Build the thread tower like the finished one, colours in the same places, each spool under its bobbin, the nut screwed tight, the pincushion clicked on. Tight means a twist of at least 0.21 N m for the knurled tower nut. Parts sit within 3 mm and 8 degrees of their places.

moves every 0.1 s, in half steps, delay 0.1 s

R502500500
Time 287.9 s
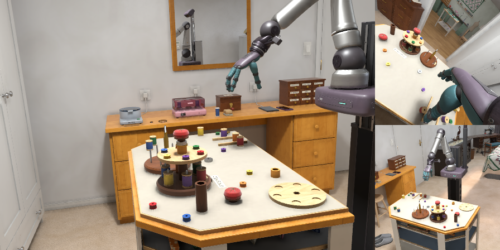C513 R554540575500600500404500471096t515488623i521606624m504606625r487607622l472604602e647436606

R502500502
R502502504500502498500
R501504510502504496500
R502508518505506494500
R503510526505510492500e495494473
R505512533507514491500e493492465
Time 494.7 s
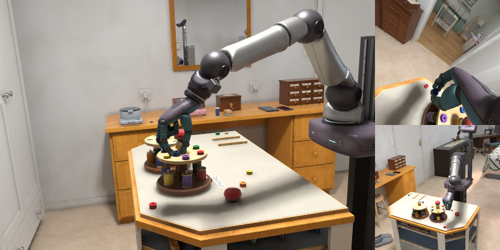C513 R489562462500600500401500485015t515531624i524561625m507561625r490541560l478541554e590489513

R470452619
R470462621
R470470623
R470476625
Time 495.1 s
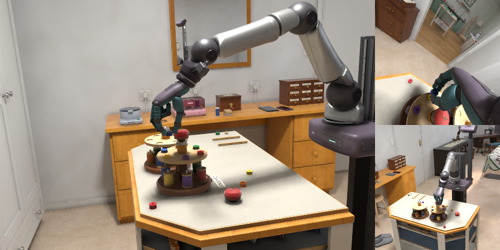C513 R484554482500600500401500484015t515531624i524561625m507561625r490542559l478541554e589482525

R470482627500498500500
R470490627
R470504625
R470524623
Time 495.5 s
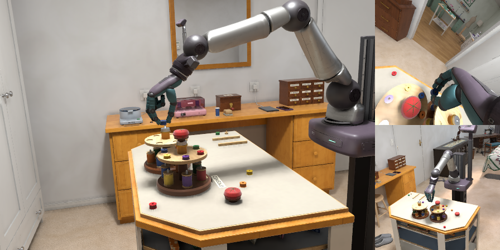C513 R478551503500600500401500483015t515531624i524561625m507561625r490542559l478541554e588479536

R472548612
R476572596500498500500
R485586570
R491588544
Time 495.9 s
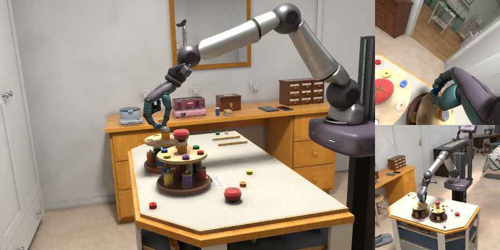C513 R473560522500600500402500482015t515531624i524561625m507561625r490542559l478541554e583480545

R498568522
R502540508
hold
hold
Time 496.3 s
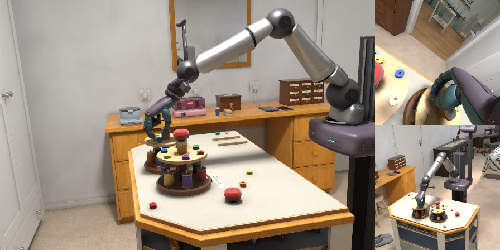C513 R472571525500600500402500482015t515531624i524561625m507561625r490542559l478541554e579484548

hold
Rt499506498
hold
R502498500
hold
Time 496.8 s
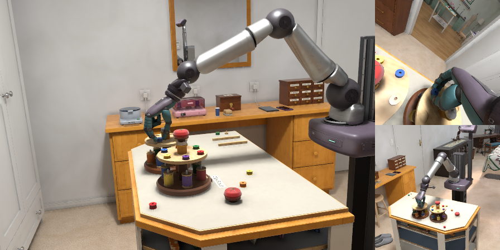C513 R472571525500600500402500482015t514531624i524561625m507561625r490542559l478541554e579484548

hold
R502502500498500500500
R502506500496500500500
R502508502t501506499i500498500m499497499
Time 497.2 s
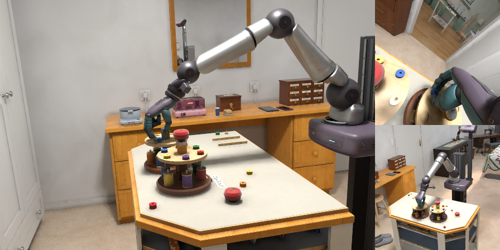C513 R473572525500600500402500482015t514531624i524561625m507561625r490542559l478541554e579484548

R502510502
hold
hold
hold
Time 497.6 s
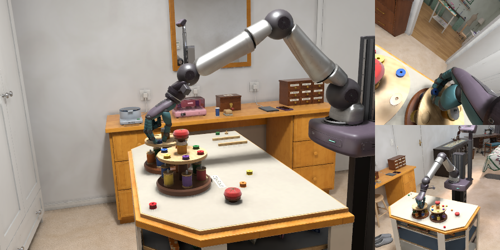C513 R473573525500600499402500482015t514531624i524561626m506561625r490542559l478541554e578484549

hold
Rt501503499i500498499m500498499
Rt500499500i500499500m500499500
Rt500498500i500502500m500502500
Rt500496500i500505500m500505500
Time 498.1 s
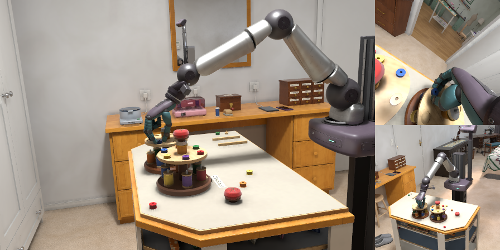C513 R473573525500600499402500482015t515531624i524561626m506561625r490542559l478541554e578484549

Rt500494500i500508500m500508500r500500502l500500501
Rt500496500i500506500r500500503l500500502
Ri500503500m500503500r500500503l500500503
Rl500500502
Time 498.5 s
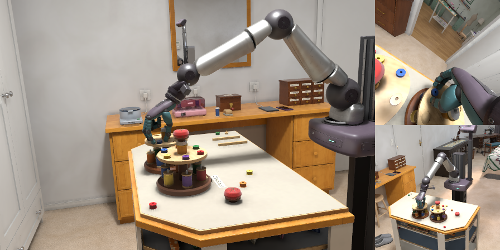C513 R473573525500600499402500482028t514525624i524568626m506568625r490542561l478541555e578484549

R502484500i500499500r500500502l500500502
R502462496
R500438478500498500500t501498501i500502500m500502500r500500502
R501426450500496500500l500499501
